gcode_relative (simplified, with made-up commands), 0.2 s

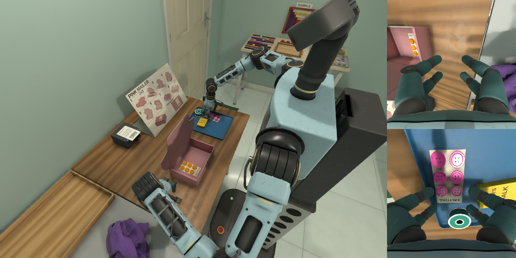R 461 -361 788, -1 0 -100, 12 99 0, 55, tips 19 -36 118, 19 35 118, -19 35 118, -19 -35 118. L 382 294 901, 0 -34 -94, 0 94 -34, 35, tips 19 26 131, 19 -25 131, -19 -26 131, -19 26 131. Base. Camera 142 546 1636, 30 -62 -72, -90 -44 0

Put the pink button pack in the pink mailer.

T1 G91 G1 X-0.1 Y0.1 Z-8.4 A0.0 B0.0 C0.0 S55.3
